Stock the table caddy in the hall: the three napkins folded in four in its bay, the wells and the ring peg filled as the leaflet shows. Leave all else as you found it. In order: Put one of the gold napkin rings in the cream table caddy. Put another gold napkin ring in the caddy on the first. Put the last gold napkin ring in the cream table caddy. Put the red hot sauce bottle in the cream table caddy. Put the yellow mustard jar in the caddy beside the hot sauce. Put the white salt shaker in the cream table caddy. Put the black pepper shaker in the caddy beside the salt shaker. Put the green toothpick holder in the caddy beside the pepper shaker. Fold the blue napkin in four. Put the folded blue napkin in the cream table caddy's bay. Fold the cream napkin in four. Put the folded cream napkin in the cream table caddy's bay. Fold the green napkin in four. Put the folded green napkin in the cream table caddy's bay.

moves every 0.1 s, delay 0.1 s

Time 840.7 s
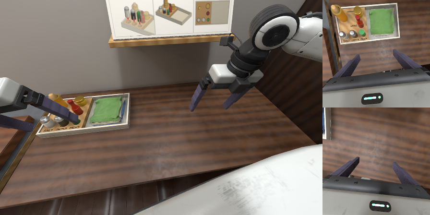C549 R545582319489599512599509514128e621529286 L417575298506596527598489515127e369540225 E481549

done
